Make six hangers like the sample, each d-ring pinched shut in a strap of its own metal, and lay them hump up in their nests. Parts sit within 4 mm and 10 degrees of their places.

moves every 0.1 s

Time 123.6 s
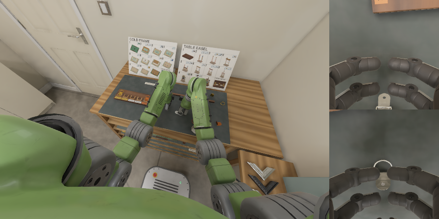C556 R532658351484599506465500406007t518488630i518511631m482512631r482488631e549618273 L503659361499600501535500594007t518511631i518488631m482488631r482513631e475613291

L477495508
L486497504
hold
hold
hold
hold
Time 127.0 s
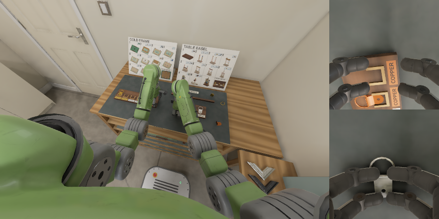C556 R526668353506600498463501407008t518488630i518511631m482510630r482491630e540616280 L485656370500600500462500407036t518526631i518474631m482474631r482526631e469621300

R502511497m500503502r500496502
R502512496
R502513495m500504503r500495503
R502514495r500495504
Ri500501501m500505504r500494504
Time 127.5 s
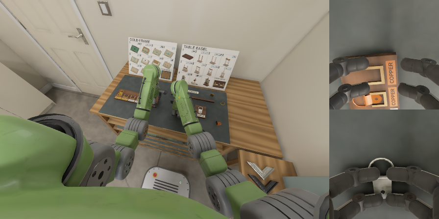C556 R526669354507600499463501407007t518488630i518511629m482509628r482490628e540616280 L485656370500600500463500407036t518526631i518474631m482474631r482526631e469621301

R502513496m500506505r500494505
R502507497498500499500i500502502m500507506r500493506
R502500498499500500500t500497500i500506502m500511506r500490506
R503493499t500492500i500513502m500518506r500482506
R505486498499500500500t500487501i500515501m500525504r500475504 L502499498
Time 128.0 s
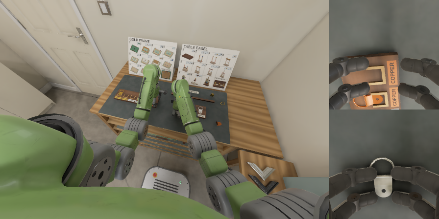C556 R527667353506600498464500407020t518482630i518519631m482521633r482479633e540616279 L485656370500600500463500407036t518526631i518474631m482474631r482526631e468621300

R512477495500500501500i500511500m500518500r500478501 L510499494
R521472491i500505499m500504497r500495497 L520500490
R537478484501500502500m500495497r500505497 L530501486
R550488480t500499499r500508497 L537502484
R557495477500500502500m500496499r500505499 L545503481
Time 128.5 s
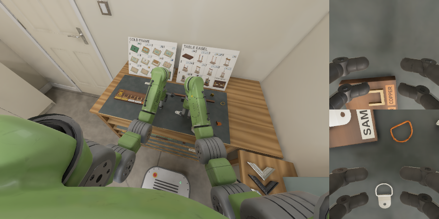C556 R543657347504600499464501407036t518474631i518526630m482527631r482472631e547614274 L498657365500600500463500407036t518526631i518474631m482474631r482526631e473622297

R556496478500500502500 L551504480
R551497479500500502500 L553505479
R544497482500500501500r500501500 L551503479
R536498485 L545503480
R528498488500500500500e509494491 L539503483
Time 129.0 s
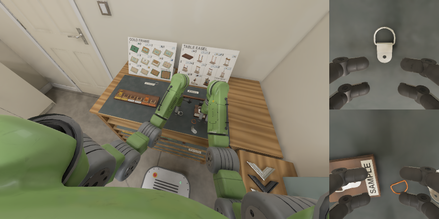C556 R566656338500600500464500407036t518474630i518526630m482526630r482474630e556615265 L523659355499600500463499407036t518526631i518474631m482474631r482526631e483624294

R515499493 L533502486
L527501488
R500499499 L520501491
L513501494
L506500496
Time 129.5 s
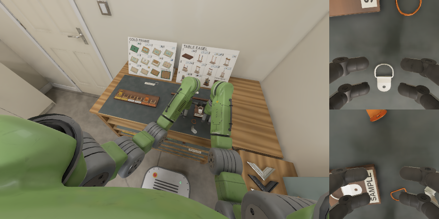C556 R569656337500600500464500407036t518474630i518526630m482526630r482474630e557614263 L535660350499600500463499407036t518526631i518474631m482474631r482526631e490624293

R499500499 L501499498
hold
hold
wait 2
R499499500
L498499499
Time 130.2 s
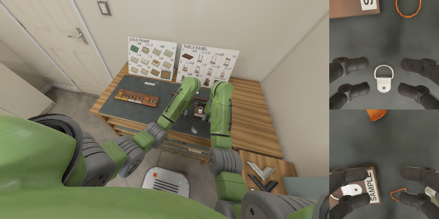C556 R568656337500600500464500407036t518474630i518526630m482526630r482474630e557614263 L535660350500600500463500407036t518526631i518474631m482474631r482526631e490624293

hold
R499500499
hold
hold
R499499499 L500506500500499500500
L500512500501498500500
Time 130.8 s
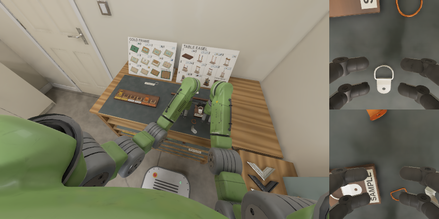C556 R568656337500600500464500407036t518474630i518526630m482526630r482474630e557614263 L535662350500600500464499407036t518526631i518474631m482474631r482526631e490624293

L500515499501498500500
L500515499
L500512499500499499500
L500508499t500497500i500503500m500503500r500497500
L499505499t500494500i500505500m500505500r500495500
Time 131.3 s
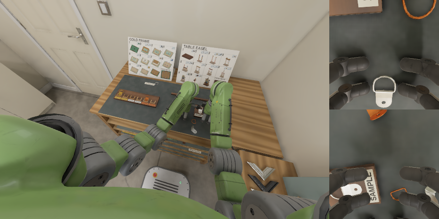C556 R568656337500600500464500407036t518474630i518526630m482526630r482474630e557614263 L535668350500600500466500406033t518525631i518475631m482475631r482525631e489627292

L499502499i500505500m500505500r500495500
Li500505500m500505500r500495500
Lt500498500i500505500m500505500r500495500
Lt500498500m500501500r500499500
L499499499t500497500i500503500
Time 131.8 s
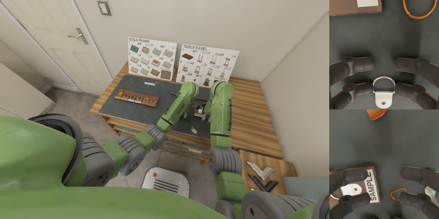C556 R568656337500600500464500407036t518474630i518526630m482526630r482474630e557614263 L535669350500600500466500406020t518519631i518483631m482479631r482521631e489627292

Lt500501499i500501499m500502499r500498499
Lt500500499i500504498m500506498r500494498
L499497499t500499498i500505497m500507497r500493497
Li500504498
L500497499i500503499m500508497r500493497
Lt500499499i500502499m500509496r500492496
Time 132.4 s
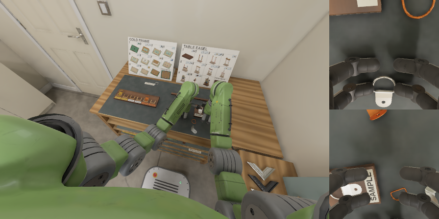C556 R568656337500600500464500407036t518474630i518526630m482526630r482474630e557614263 L535668350500600500466500406014t518518629i518487628m482480631r482521631e489627292

Lt500498500i500503499r500491496
Lt500498499m500510495r500490495
L499498500i500503499m500511495r500489495
L499490500500501500500
L497482500500505500500
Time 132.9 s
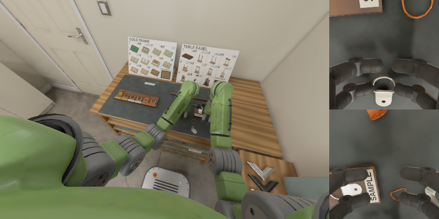C556 R568656337500600500464500407036t518474630i518526630m482526630r482474630e557614263 L535665350500600500465500406008t518515628i518491627m482480631r482521631e489627292

L491476503500519500500r500490495
L483476509500534501500i500499500m500510495
L475483514500543501500t500500501r500490496
L470492517500546500500t500501501m500509496r500491496
L468498518500546500500
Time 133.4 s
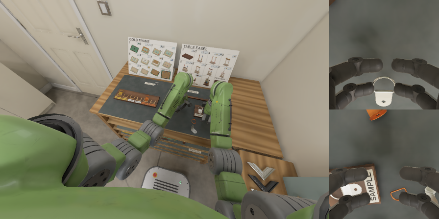C556 R568656337500600500464500407036t518474630i518526630m482526630r482474630e557614263 L524658357500600500416501446009t518516628i518491627m482480631r482521631e486622295

L467499519500546500500i500499500
L468499519500545501500
L467499519500545501500
L468499519500545500500
L468499518500545500500
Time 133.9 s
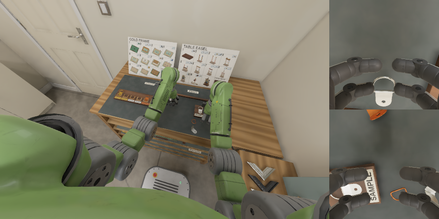C556 R568656337500600500464500407036t518474630i518526630m482526630r482474630e557614263 L508658367501600500403501523011t518516629i518490627m482480631r482521631e479618299

L468499518501545500500
L468499518501546500500
L467499519500546500500
L468499519500545501500
L468499519501545501500
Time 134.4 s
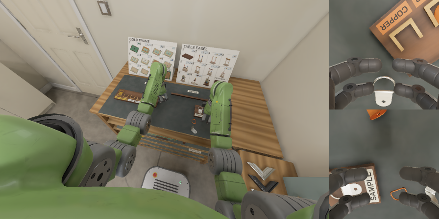C556 R568656337500600500464500407036t518474630i518526630m482526630r482474630e558614263 L492658377500600499449501586011t518516629i518490627m482480631r482521631e472613304

L468499518501545500500
L468499518501545500500
L468498518501545500500
L468498518501545500500
L468499518500545500500
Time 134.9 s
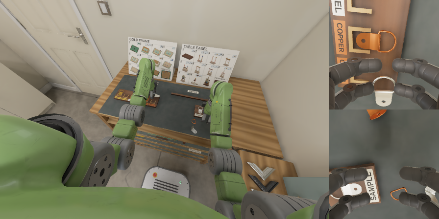C556 R568656337500600500464500407036t518474630i518526630m482526630r482474630e558614263 L475657387501600500526500597011t518516629i518490627m482480631r482521631e466607310

L469499518500545500500
L469498519501546500500
L468499519501546500500
L468499518501545500500
L468499518501545500500e486477519
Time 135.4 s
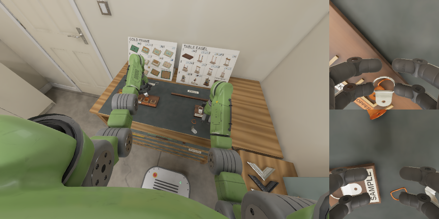C556 R568656337500600500464500407036t518474630i518526630m482526630r482474630e558614263 L459658397501600499588500548011t518516629i518490627m482480631r482521631e459598319

L469498518501545500500e486479519
L470498517501543501500e486481518
L473499515501539501500
L478497513501532500500
L484498509501524500500
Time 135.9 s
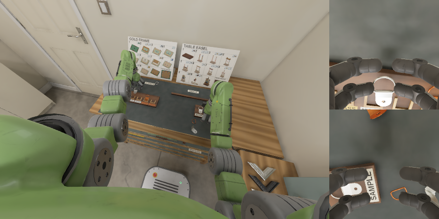C556 R568655337500600500464500407036t518474630i518526630m482526630r482474630e558613263 L445657405500600499598500483011t518516629i518490627m482480631r482521631e452586328

L491499503501513500500
Le498506503
Re500499502 L500498498e500508501
L501498498500500500500
hold
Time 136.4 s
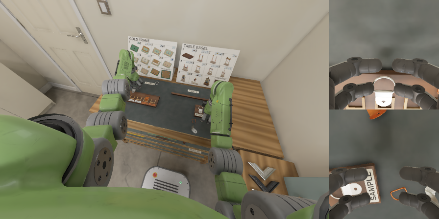C556 R568655337500600500464500407036t518474630i518526630m482526630r482474630e558613263 L444656406500600500597500475011t518516629i518490627m482480631r482521631e450586329

hold
hold
L501499498
L501502498
L502508497
L501512497
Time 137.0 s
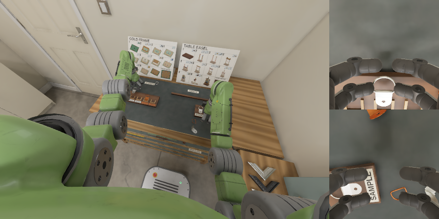C556 R568655337500600500464500407036t518474630i518526630m482526630r482474630e558613263 L444659406500600500597500475011t518516629i518490627m482480631r482521631e450587329

L500512496
L500509495
L500507494
L499504493
L498502490
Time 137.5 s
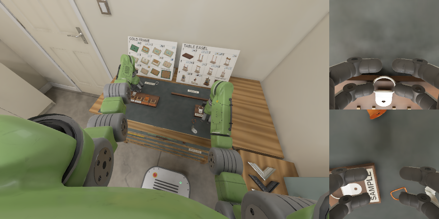C556 R568655337500600500464500407036t518474630i518526630m482526630r482474630e558613263 L444663404500600500597500475011t518516629i518490627m482480631r482521631e450590328

L497500488
L498499487
L498499488t500501500i500498501m500508497r500492497
L498499489t500506501i500491502m500501498r500499498
L499499493t500512503i500484503m500493499r500506499
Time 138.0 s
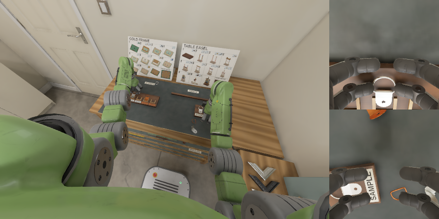C556 R568655337500600500464500407036t518474630i518526630m482526630r482474630e558613263 L442663399500600500597500475019t518520629i518485628m482480630r482521630e450596322

L500499496t500512502i500483503m500490500r500509500
Lr500509501
hold
Lm500498500r500502500
hold
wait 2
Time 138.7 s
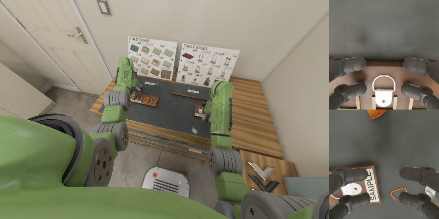C556 R568655337500600500464500407036t518474630i518526630m482526630r482474630e558613263 L442663399500600500597500475043t518530631i518471631m482470631r482530631e450596322

hold
hold
L502499498
hold
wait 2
R508500497500497500500
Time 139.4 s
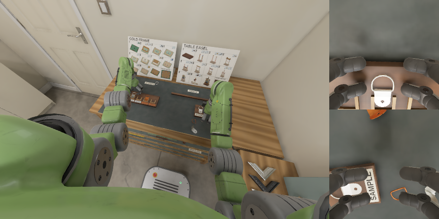C556 R569655337500600500464500407036t518474630i518526630m482526630r482474630e558613263 L443663399500600500597500475043t518530631i518471631m482470631r482530631e450596322

R517500496500493500500
R527500494500488500500
R533501492500485500500
R538501491500483500500
R539502491500483500500
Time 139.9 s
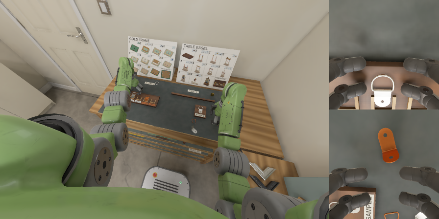C556 R584656334500600500487500401036t518474630i518526630m482526630r482474630e562611262 L443663399500600500597500475043t518530631i518471631m482470631r482530631e450596322

R536501492501484500500
R531501493500487500500
R524500495500490500500
R517499496500493500500
R509499497501496499500
